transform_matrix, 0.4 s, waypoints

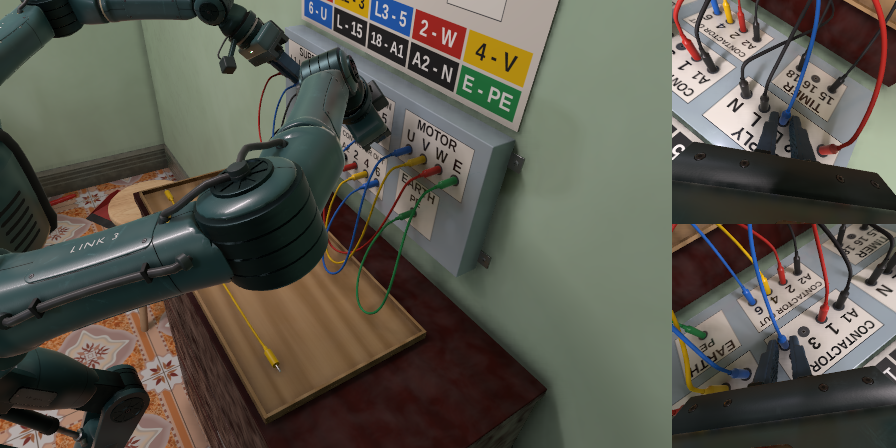R 653 -69 1100, 68 33 -66, -1 90 44, 17. L 655 186 1100, 67 -34 -66, 1 89 -45, 17. Base. Camera 190 -631 1465, 45 64 -62, 84 -54 5
right matrix: -0.737 -0.010 0.676 0.653 0.294 0.896 0.333 -0.069 -0.609 0.444 -0.658 1.100; gripper: 0.017
left matrix: -0.745 0.011 0.667 0.655 -0.293 0.893 -0.342 0.186 -0.599 -0.450 -0.662 1.100; gripper: 0.017
base: 0.000 0.000 0.000

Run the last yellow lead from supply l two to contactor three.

right matrix: -0.705 0.157 0.692 0.502 0.392 0.899 0.195 -0.080 -0.592 0.409 -0.695 1.131
left matrix: -0.711 -0.150 0.687 0.503 -0.389 0.898 -0.207 0.197 -0.585 -0.414 -0.697 1.131
